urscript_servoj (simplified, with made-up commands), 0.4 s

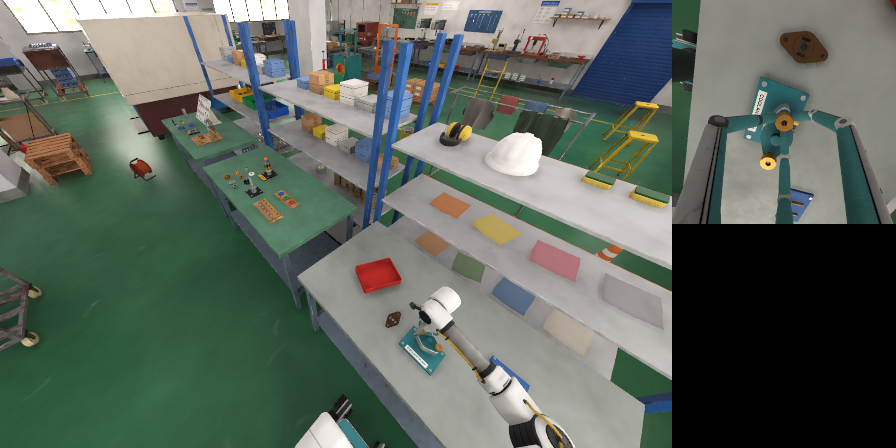R joints 73 17 -82 98 73 -95 93, 550 44 967, 0 0 -100, 97 -24 0, 22, tips 0 -18 198, 16 9 199, -13 9 198. Torso joints 459. Base. Camera 39 53 1987, 50 50 -71, 71 -71 0
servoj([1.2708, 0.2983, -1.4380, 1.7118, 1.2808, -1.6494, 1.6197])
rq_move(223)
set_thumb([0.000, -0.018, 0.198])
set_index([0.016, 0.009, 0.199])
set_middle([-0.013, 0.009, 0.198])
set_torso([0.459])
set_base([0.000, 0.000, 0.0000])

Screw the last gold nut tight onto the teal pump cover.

servoj([1.1891, 0.2743, -1.3359, 1.7069, 1.2101, -1.7385, 2.7184])
rq_move(245)
set_thumb([0.000, 0.000, 0.192])
set_index([-0.008, -0.009, 0.187])
set_middle([0.007, -0.006, 0.188])
set_base([0.000, 0.000, 0.0001])
